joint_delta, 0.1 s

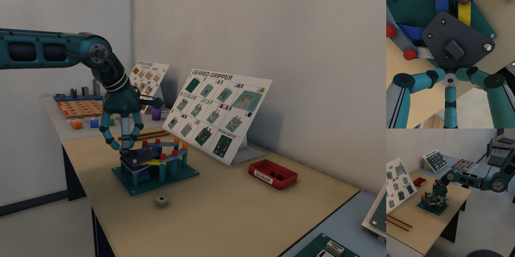R joints -12 8 85 8 -53 168, 485 96 84, 1 0 -100, -93 -36 -1, 21, tips 0 -19 152, 16 9 152, -16 9 152. Torso joints 838. Base. Camera 333 -452 318, 53 79 -31, 84 -53 7

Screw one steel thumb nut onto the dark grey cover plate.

R501498508506493490488t500500500i500500500 B500500500
